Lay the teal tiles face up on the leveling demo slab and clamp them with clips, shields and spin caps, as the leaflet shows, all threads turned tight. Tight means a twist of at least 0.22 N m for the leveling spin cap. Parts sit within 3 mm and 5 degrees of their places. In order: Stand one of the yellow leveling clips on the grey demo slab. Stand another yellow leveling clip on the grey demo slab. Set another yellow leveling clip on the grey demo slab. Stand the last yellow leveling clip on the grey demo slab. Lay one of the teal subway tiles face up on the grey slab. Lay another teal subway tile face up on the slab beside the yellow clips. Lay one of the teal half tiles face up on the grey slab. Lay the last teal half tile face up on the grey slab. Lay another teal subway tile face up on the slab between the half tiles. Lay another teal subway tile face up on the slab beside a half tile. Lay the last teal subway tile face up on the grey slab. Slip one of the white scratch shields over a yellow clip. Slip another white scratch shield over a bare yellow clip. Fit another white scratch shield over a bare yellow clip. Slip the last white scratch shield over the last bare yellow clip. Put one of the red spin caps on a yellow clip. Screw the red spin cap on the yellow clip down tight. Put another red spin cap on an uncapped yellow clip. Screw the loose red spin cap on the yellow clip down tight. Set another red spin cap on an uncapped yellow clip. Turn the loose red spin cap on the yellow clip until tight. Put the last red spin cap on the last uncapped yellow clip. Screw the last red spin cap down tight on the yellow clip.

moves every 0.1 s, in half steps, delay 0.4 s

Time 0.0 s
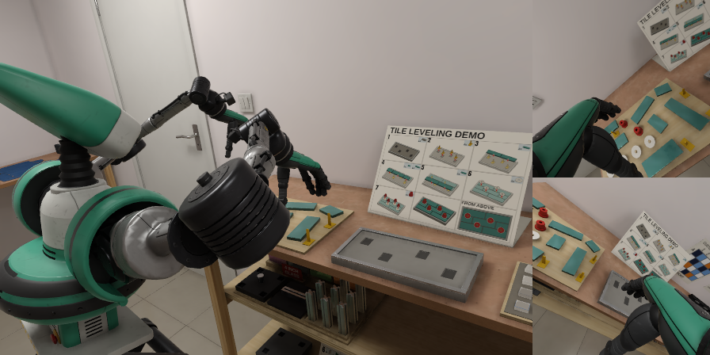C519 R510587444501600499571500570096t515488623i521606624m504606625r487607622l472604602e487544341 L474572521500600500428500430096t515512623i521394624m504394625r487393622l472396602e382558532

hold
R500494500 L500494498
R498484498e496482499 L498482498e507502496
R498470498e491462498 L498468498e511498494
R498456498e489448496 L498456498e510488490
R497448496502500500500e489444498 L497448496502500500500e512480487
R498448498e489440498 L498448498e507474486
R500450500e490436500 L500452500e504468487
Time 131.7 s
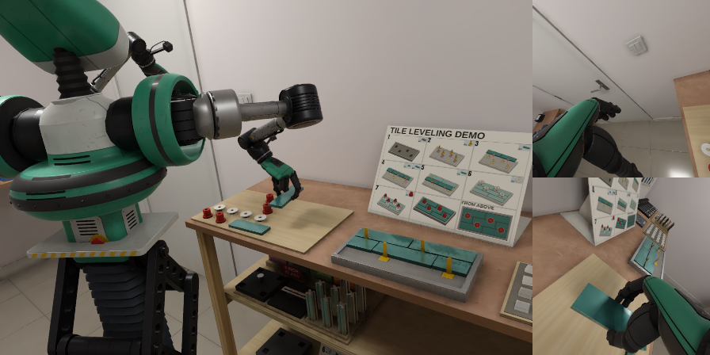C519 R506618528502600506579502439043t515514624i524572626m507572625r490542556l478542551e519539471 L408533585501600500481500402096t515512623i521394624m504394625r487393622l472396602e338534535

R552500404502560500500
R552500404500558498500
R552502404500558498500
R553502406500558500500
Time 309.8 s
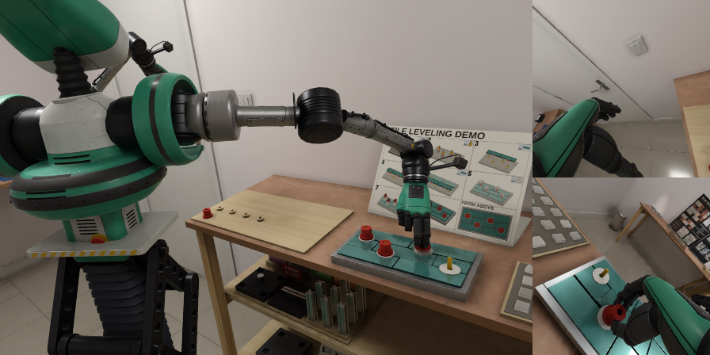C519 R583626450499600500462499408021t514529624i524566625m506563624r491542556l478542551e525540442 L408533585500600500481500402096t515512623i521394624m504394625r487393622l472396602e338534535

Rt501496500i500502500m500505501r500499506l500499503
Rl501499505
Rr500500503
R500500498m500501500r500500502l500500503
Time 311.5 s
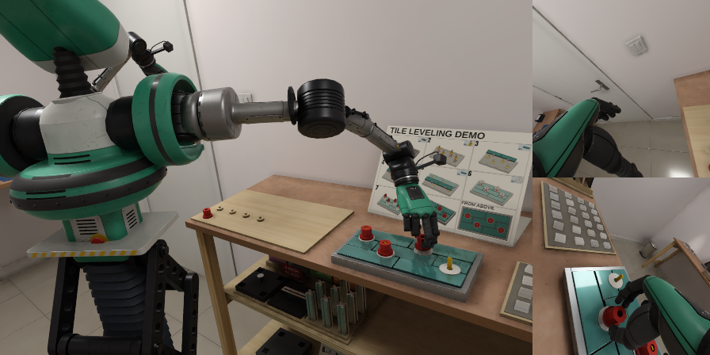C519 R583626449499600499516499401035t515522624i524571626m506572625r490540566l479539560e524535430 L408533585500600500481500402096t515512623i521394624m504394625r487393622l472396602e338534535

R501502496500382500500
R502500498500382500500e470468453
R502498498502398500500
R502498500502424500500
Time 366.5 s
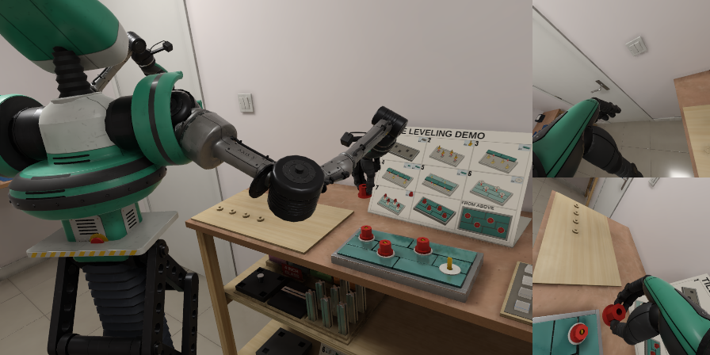C519 R557602483501600499476501597019t515529625i524565625m506561624r489543556l478541551e506565405 L408533585500600500481500402096t515512623i521394624m504394625r487393622l472396602e338534535

R500498498e484546554
Rt503514495m500497499e489534545
Rt503516495i498490497m500496499
R500500500t503514495i499491497m500497499
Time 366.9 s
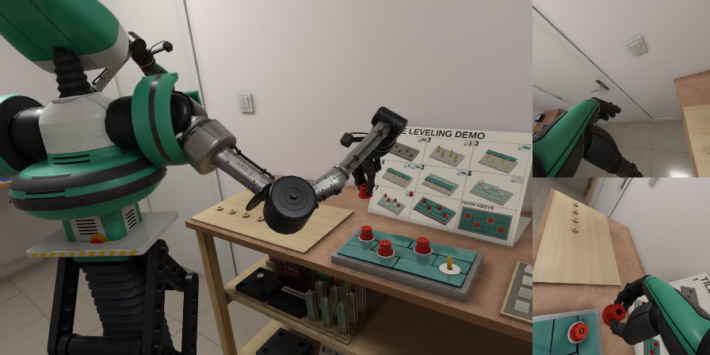C519 R557602483501600500476501597019t515529625i524565625m506561624r489543556l478541551e502576413 L408533585500600500481500402096t515512623i521394624m504394625r487393622l472396602e338534535

Rt502513496
hold
hold
R509502484500506500500
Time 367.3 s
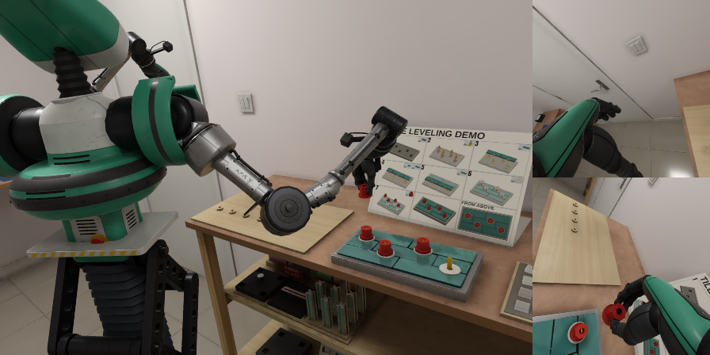C519 R557602483501600500476501597019t515530624i523566625m506562625r489543556l478541551e500583422 L408533585500600500481500402096t515512623i521394624m504394625r487393622l472396602e338534535

R525506460500514502500e499484464
R542512433501524504500e500470439
R554514412501532504500e498460427
R560516400503536504500e496458429
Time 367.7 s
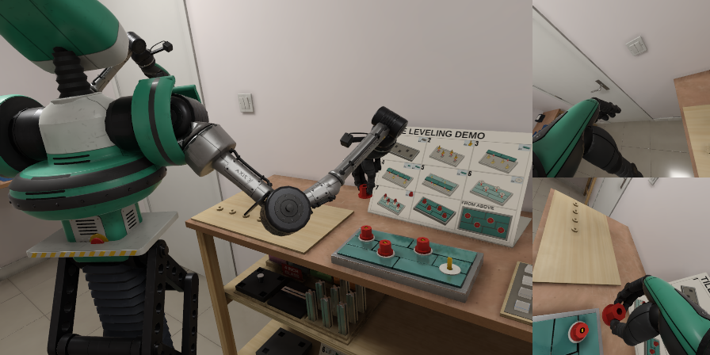C519 R558602483501600499476501597019t515530624i524565625m507562625r489543556l478541551e500583421 L408533585500600500481500402096t515512623i521394624m504394625r487393622l472396602e338534535

R562516400502536502500e496456438
R564516402502536502500e496468458
R564514402500538502500t502516495i498489497m500495498e500482480
R562516400501538504500t502518495i498488497
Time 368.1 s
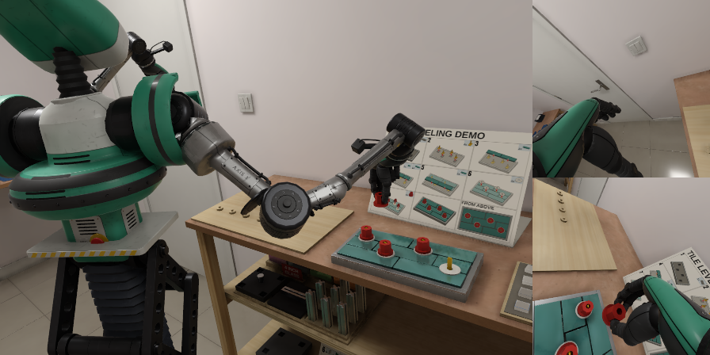C519 R566605468499600500494500600019t515530624i524565625m507562625r489543556l478541551e500578412 L408533585501600500481500402096t515512623i521394624m504394625r487393622l472396602e338534535

R562518400501536504500t503520493i498487496m499493497
R557524407500534502500
R547532421500528500500t503519494
R530540447500518500500i497487496m500494498
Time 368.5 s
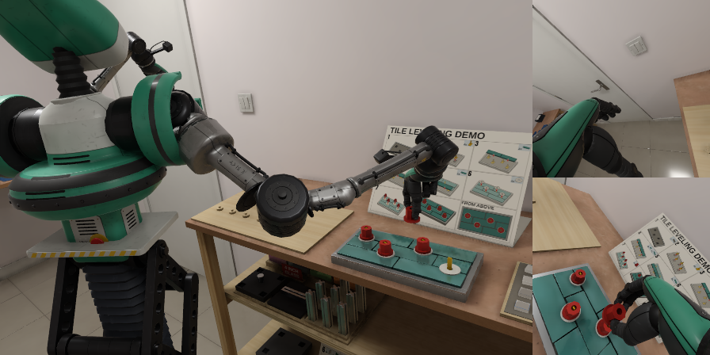C519 R579608448497600502521499598019t515530624i524565625m507562625r489543556l478541551e499571403 L407533585501600500481500402096t515512623i521394624m504394625r487393622l472396602e338534535

R514546477
R504538497
R500520502t503516495i498488496m500496498
Rt502513496i499490497m500497499
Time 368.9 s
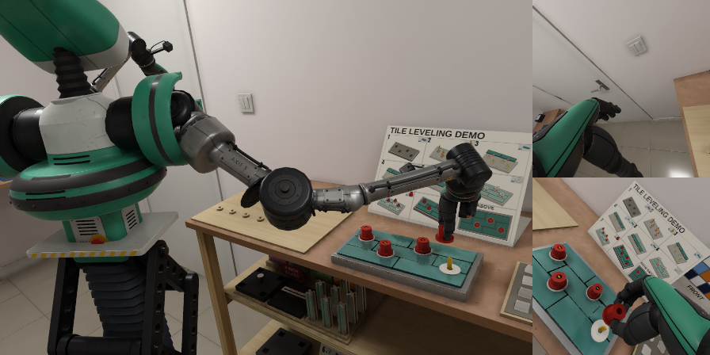C519 R589614430495600504542498591018t515530624i524565625m506561624r489543556l478541551e502568402 L408533585501600500481500402096t515512623i521394624m504394625r487393622l472396602e338534535

hold
hold
hold
R496504499497498496500
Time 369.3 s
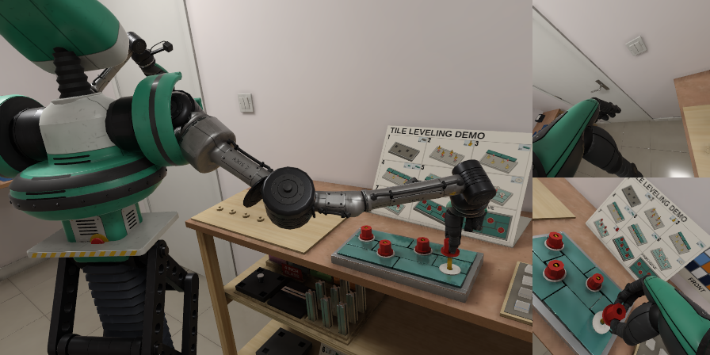C519 R590620428495600504543498590019t515530624i523566625m506561625r489543556l478541551e503569404 L408533585500600500481500402096t515512623i521394624m504394625r487393622l472396602e338534535

R493508497497496495500
R493508497
hold
hold
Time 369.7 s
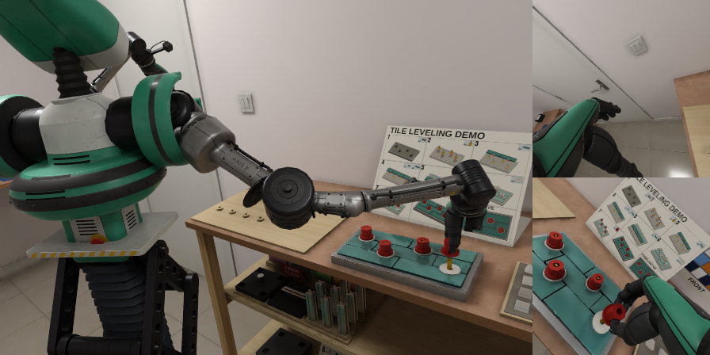C519 R590620428496600504543498590019t515530624i524566625m506562625r489543556l478541551e503569404 L408533585500600500481500402096t515512623i521394624m504394625r487393622l472396602e338534535

hold
R500502500500500498500
R500504498500502498500
R500506498
R500504500
R500506500
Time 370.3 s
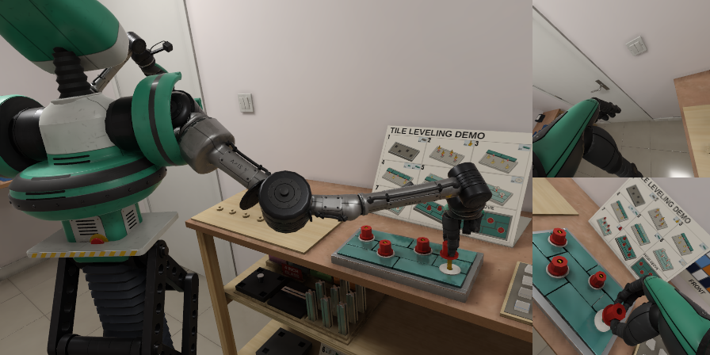C519 R590621428498600502541499591019t515530624i524566625m506562625r489543556l478541551e501570403 L408533585500600500481500402096t515512623i521394624m504394625r487393622l472396602e338534535

R500510500
R500514500
R500516500
R500514500
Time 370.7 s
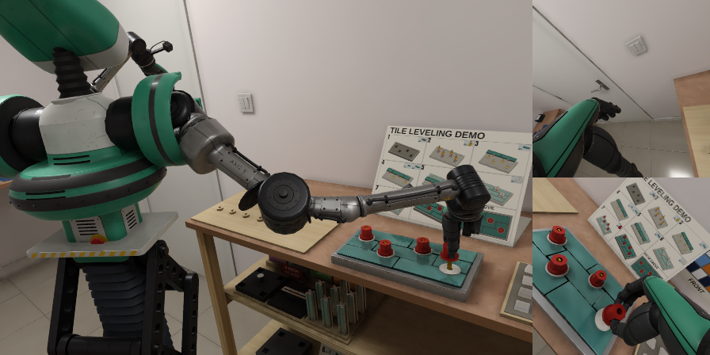C519 R590622428499600502542498591019t515530624i524566625m506562625r489543556l478541551e501571403 L407533585500600500481500402096t515512623i521394624m504394625r487393622l472396602e338534535

R500512500
R500508500
R500506500
hold
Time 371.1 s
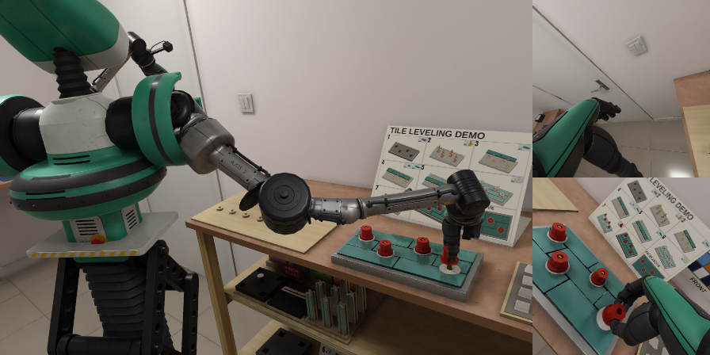C519 R590625428499600502542498591019t515530624i524566625m506562625r489543556l478541551e501571404 L408533585500600500481500402096t515512623i521394624m504394625r487393622l472396602e338534535

hold
hold
R498500498500524500500
R495500497500550500500
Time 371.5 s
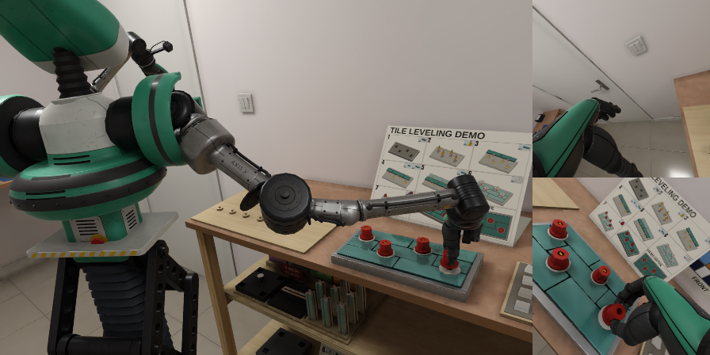C519 R590627428499600502542498591019t515530624i524566625m506562625r489543556l478541551e501572405 L408533585500600500481500402096t515512623i521394624m504394625r487393622l472396602e338534535

R495500495500564498500
R497500496500564498500t503515496i498489497m500495498e452486442
R496500499500570500500t503517495i498487496m500494497e467438419
R494502499500574500500t503519494i498486496m500493497e481422424
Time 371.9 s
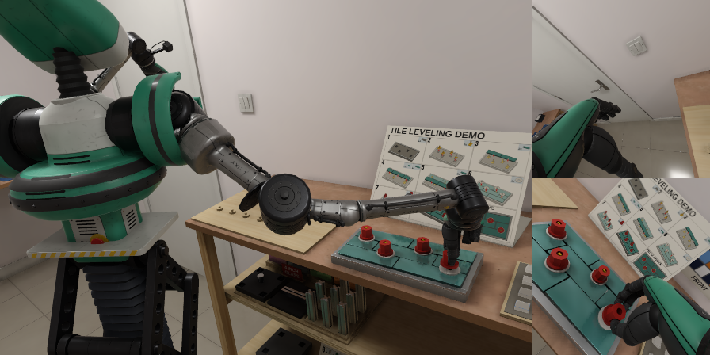C519 R590627428499600502547499588019t515530624i524565625m506562625r489543556l478541551e499573404 L408533585500600500481500402096t515512623i521394624m504394625r487393622l472396602e338534535

R492502500502576500500e489446453
R492502502502580500500e494476481
R494502501500584500500t504518494e498506502
R496502501500588500500
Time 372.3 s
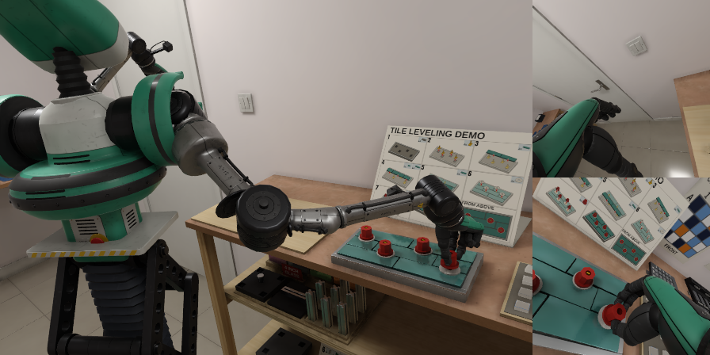C519 R589627427500600501581499558019t514530624i524565625m506562625r489543556l478541551e490571393 L407533585500600500481500402096t515512623i521394624m504394625r487393622l472396602e338534535

R496502501498598500500e525524534
R497502505498608502500e558484537
R497502505498616500500e586458550
R499504504498622500500t505518494i497486495
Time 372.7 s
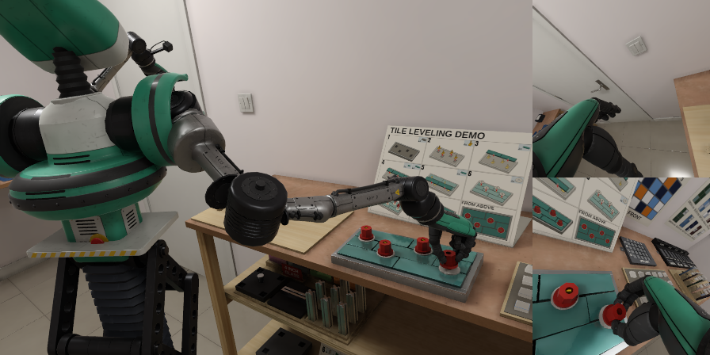C519 R588627427502600501600498507018t513530624i524565625m506562625r489543556l478541551e488564387 L408533585500600500481500402096t515512623i521394624m504394625r487393622l472396602e338534535

R501502504498624502500
R501502506498622502500t505516496i497488496m500494498
R501500504498590502500t502507499i499495499m500498500
R500498502498548502500t499500500i501500500m500501500
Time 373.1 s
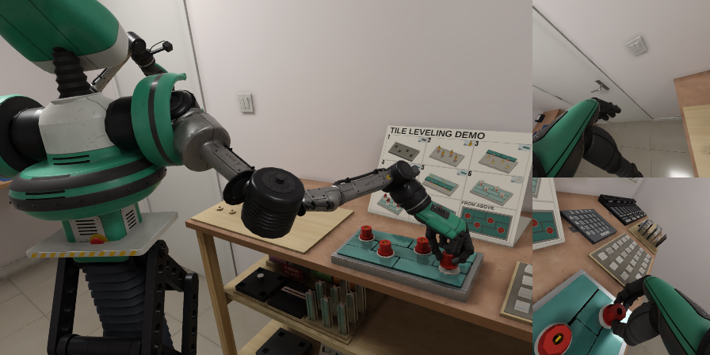C519 R588627427503600500579497439018t514531624i524565625m506562625r489543556l478541551e498564394 L407533585501600500481500402096t515512623i521394624m504394625r487393622l472396602e338534535

R500500498498512502500t500499500i501501500m500501500
R500498498500498502500t500499500i500502500m500502500
R500498498500494502500t501498500i500502500m500502500
Rt501496500i500505500m500505500r500500501
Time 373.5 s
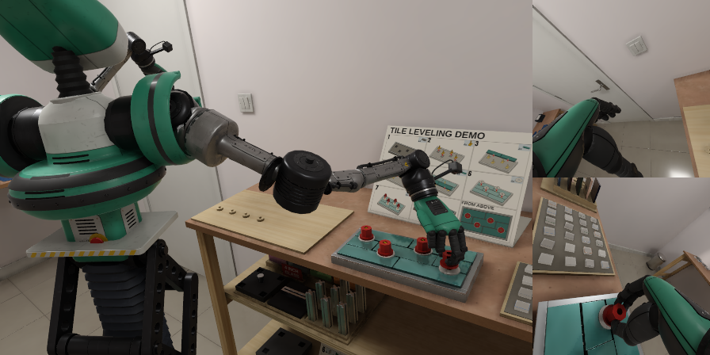C519 R588627429503600497513496401019t514530624i523565625m507562625r489543556l478541551e511564413 L407533585501600500481500402096t515512623i521394624m504394625r487393622l472396602e338534535

Rt501494500i500505500m500507500r500499502l500499501
Rt501495500i500503500r500498506l501498505
Ri499501500r500499504l501499504
R500498498500480502500m500502500r500498506l501499506
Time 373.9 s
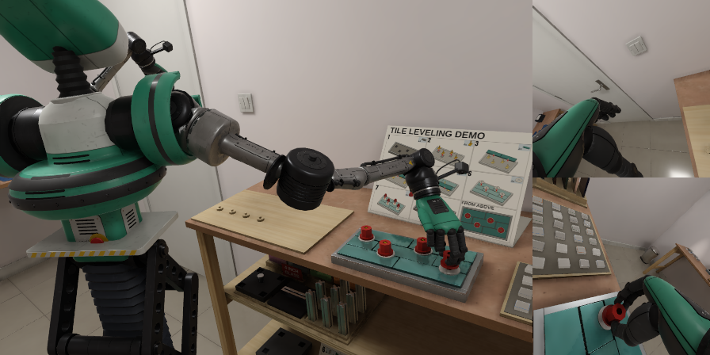C519 R588627428502600497509496400023t513528624i524568625m507564625r489543556l478541551e512564414 L407533585500600500481500402096t515512623i521394624m504394625r487393622l472396602e338534535

R502498498503434505500r500499505
R501498494505396507500l500499504
R501496494503380504500l500500502
R501496496502378500500r500500501e437480409
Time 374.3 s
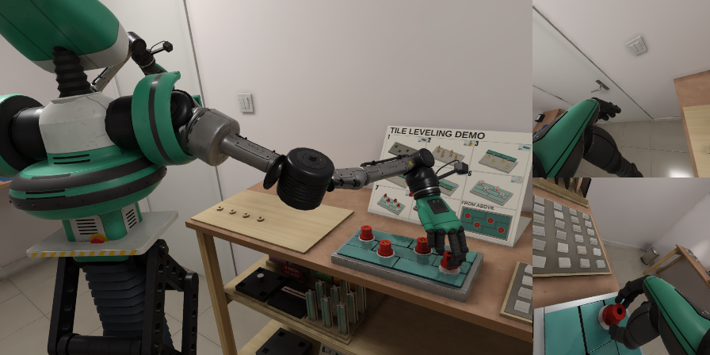C519 R588627428501600496509496401034t514522624i524572625m507571625r490541560l478540554e512564414 L408533585500600500481500402096t515512623i521394624m504394625r487393622l472396602e338534535

R504496497502378500500
R504496497502382498500
R504496499502394498500
R502498500502404498500e496432472
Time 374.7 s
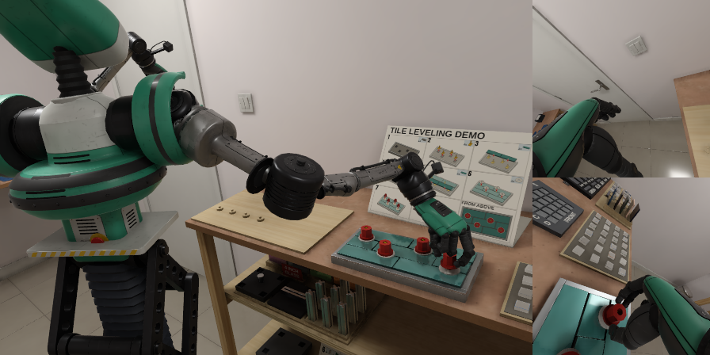C519 R588627428498600499564500423035t515522624i523572625m507572625r490540565l478539559e504561399 L408533585500600500481500402096t515512623i521394624m504394625r487393622l472396602e338534535

R502498500502416500500
R502498498502430500500e516446499
R504500499502438500500
R504500499502440498500t500501500i500499500m500499500
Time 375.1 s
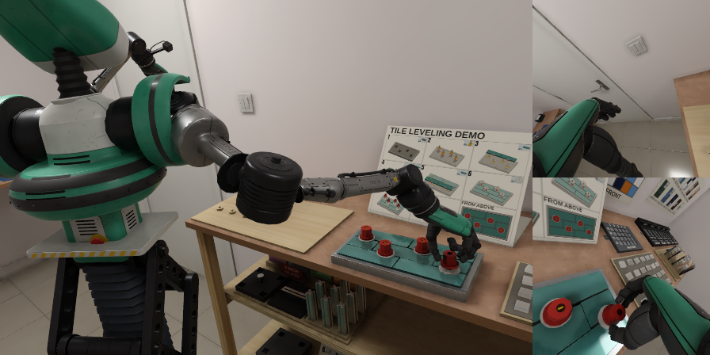C519 R589627427499600498600501494035t515522624i523572625m507572625r490540566l478539559e495554387 L407533585501600500481500402096t515512623i521394624m504394625r487393622l472396602e338534535

R504498501502432500500t500504500i500495500m500496500
R502498500502424500500
R503498504502418500500t500504500i500495500m500496500
R500500502502438498500t500504500i500495500m500496500
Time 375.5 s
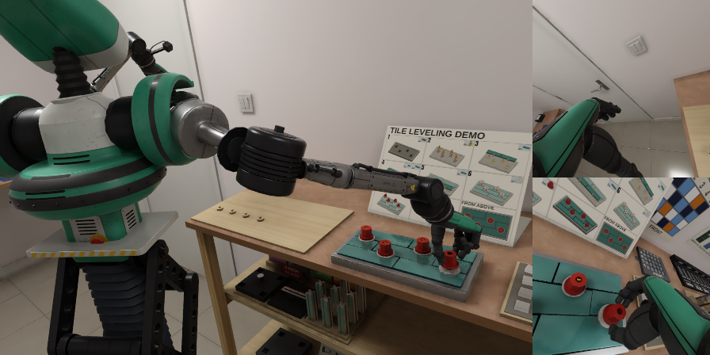C519 R589627426499600498589502545035t515522624i523572625m507572625r490540566l478539559e497545386 L407533585500600500481500402096t515512623i521394624m504394625r487393622l472396602e338534535

R501500504500466498500i500495500m500496500
R498500500498490500500t500499500i500499500m500498500
R498500498498506500500t501506498i500497499m500499499
R499502496498534500500t501515496i499494498m499496498r500500497l501500497
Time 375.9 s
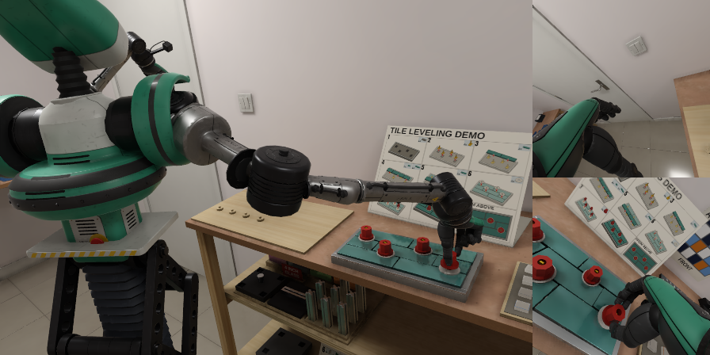C519 R590627427500600499556501583027t515526624i523567625m507568625r490540566l478539559e500555392 L407533585501600500481500402096t515512623i521394624m504394625r487393622l472396602e338534535

R499502496500564500500t502521494i499490497m499492497e477456456
R497500496500578500500i498489497
R496498499500568500500t504518495i498487496m500493498r500500497l501501498
R500498500502554498500i498486496l501501498
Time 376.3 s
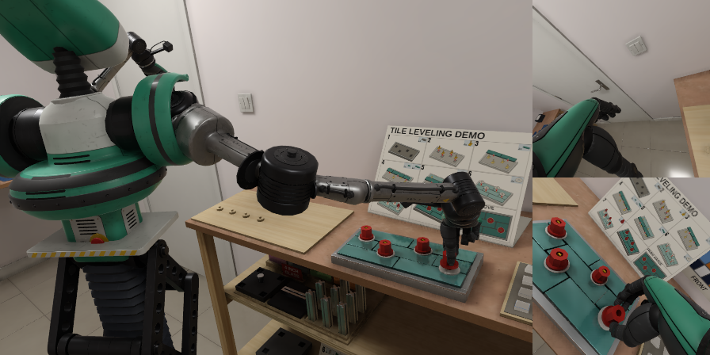C519 R590627428500600499545501589024t515526624i524566626m506565625r490540566l478539559e502556395 L408533585500600500481500402096t515512623i521394624m504394625r487393622l472396602e338534535

R502496502502546498500r500500497l500501498
R500496502500544500500t504512497i498490498m500497499r500501497l500500498
R499496504500546500500t504511497i498491498l500500498
R499496504502552500500m500498499r500501497l500501498
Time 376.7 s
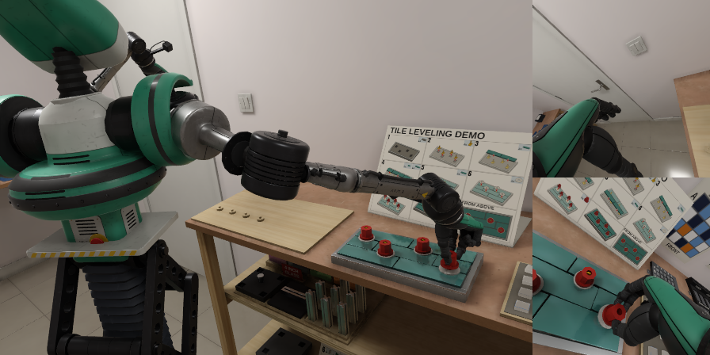C519 R589627426500600498580501560019t513531623i524566626m506562624r490540562l479539556e499545387 L407533585500600500481500402096t515512623i521394624m504394625r487393622l472396602e338534535

R501494504502562500500t504510497i498492497l500501498
R503494505502566498500r500501498
R504494507500576498500t504512497i498491497m500497499l500501499
R502496508500596500500t505515496i498490497m500496498r500501499e522542526 Le500500500
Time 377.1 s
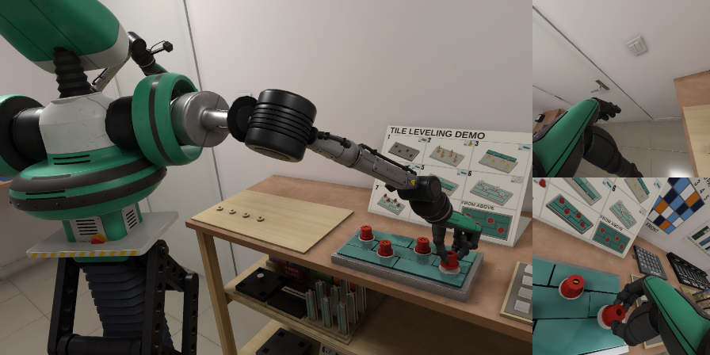C519 R590626427501600498595500532019t514530624i524565626m506562624r490541559l479540553e503531389 L408533585500600500481500402096t515512623i521394624m504394625r487393622l472396602e338534535

R502498510502612500500t505519494i498488496m500494497r500501499
R502498508502618500500t505520494
R499500506500618502500t506521494i498487496m500494498
R499502504500618502500e558518596
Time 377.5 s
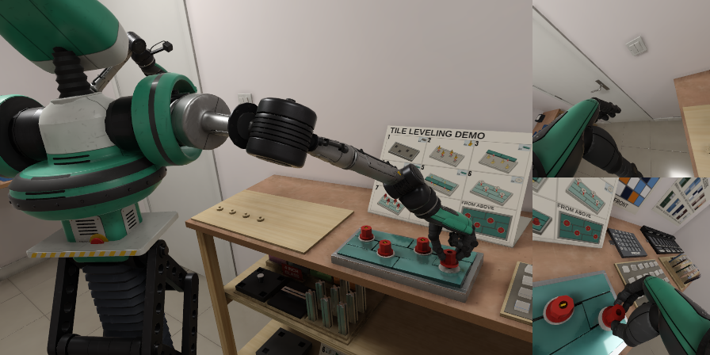C519 R590626427501600499599499487019t514529624i524565625m506562624r490542557l478541551e503536390 L407533585500600500481500402096t515512623i521394624m504394625r487393622l472396602e338534535

R499500504500600502500t503511497i499493498m500496499
R501498504500562502500t501501500i500499500m500499500
R500496502t500499500i500501500m500501500
R500496500500502502500t501498500i500502500
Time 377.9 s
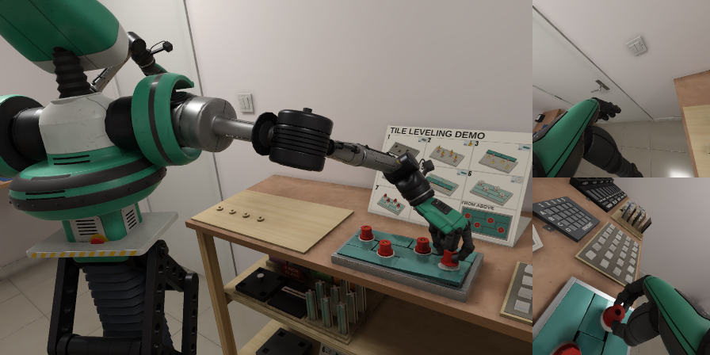C519 R590626429501600500561499421019t513530624i523565625m506562623r490543556l478542551e512542401 L408533585500600500481500402096t515512623i521394624m504394625r487393622l472396602e338534535

R498496500500496502500i500502500m500502500
Rt501498500i500503500m500503500
Rt501495500i500505500m500507500r500498502l500499501
R500500500t501495500m500508501r500498506l501498505
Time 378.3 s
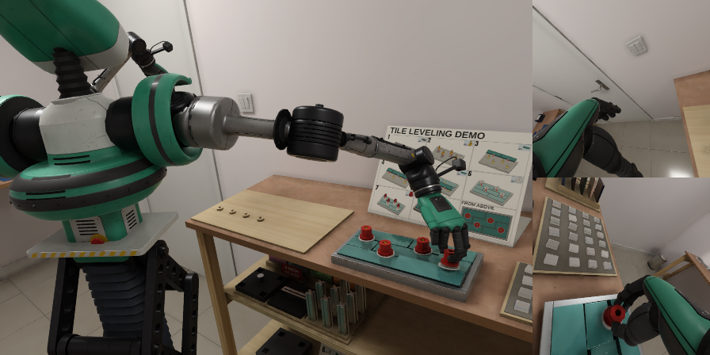C519 R590625429501600499518499402021t512528624i524565626m506563624r490543556l478542551e518543413 L408533585500600500481500402096t515512623i521394624m504394625r487393622l472396602e338534535

Rm500507501r500500505l500499503
Rm500504501r500499503l501498505
Rm500500501r500500502l500499504
R498500498500496500500t501500500m500498500r500500502
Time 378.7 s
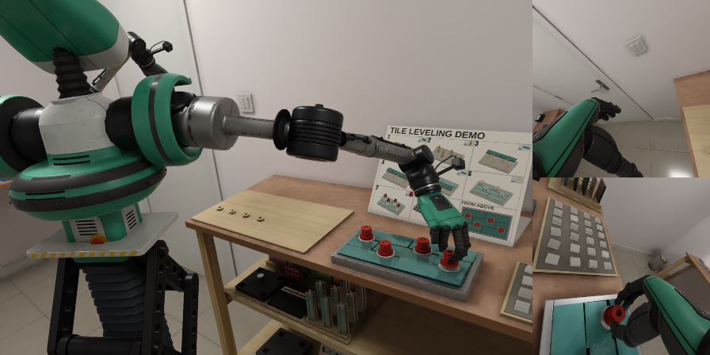C519 R590625429501600499520499402028t514526624i524569626m506567624r490542556l478542551e518543413 L407533585501600500481500402096t515512623i521394624m504394625r487393622l472396602e338534535

R495506493500462502500r500500502l500500502
R493512485500424502500r500500502l501500501
R495508485500400502500r500500502l501500501e447494411
R496500493500392500500r500500502e442488414
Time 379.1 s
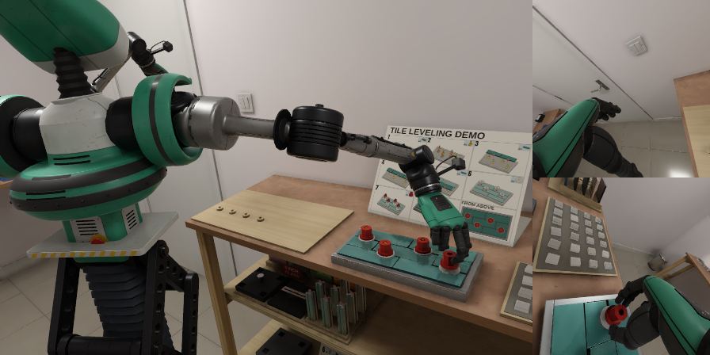C519 R590625429500600499520499402036t514522624i524572626m506574626r490540562l479539557e518543413 L408533585500600500481500402096t515512623i521394624m504394625r487393622l472396602e338534535

R500498498502390500500
R502500500502390500500
R502498500502394500500
R500498502502398500500r500500501
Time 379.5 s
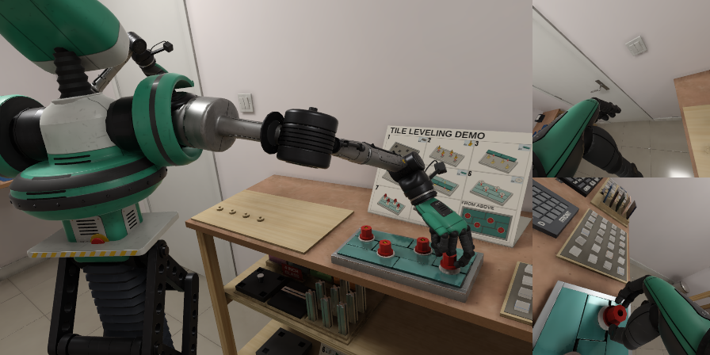C519 R589627427499600499559500419035t515522624i524572626m506572625r490541564l479539559e512542401 L408533585500600500481500402096t515512623i521394624m504394625r487393622l472396602e338534535

R502498500502416498500
R502498500504438497500
R502500500504452499500e508480509
R504498499502458500500
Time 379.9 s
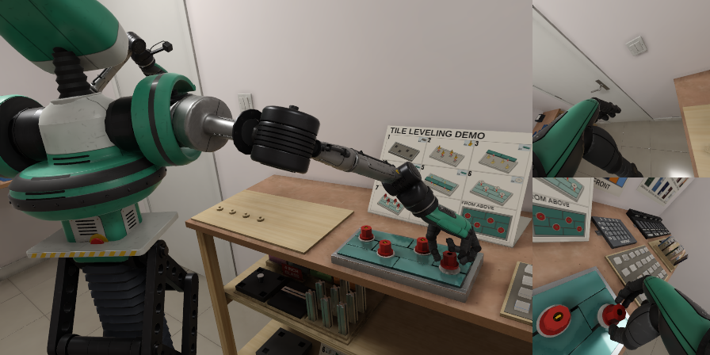C519 R589627427498600498598501482035t515522624i524572626m506572625r490541565l479539559e503537390 L407533585500600500481500402096t515512623i521394624m504394625r487393622l472396602e338534535

R504496499500458498500
R502496498500450498500
R502498500500440500500
R500500502502434500500
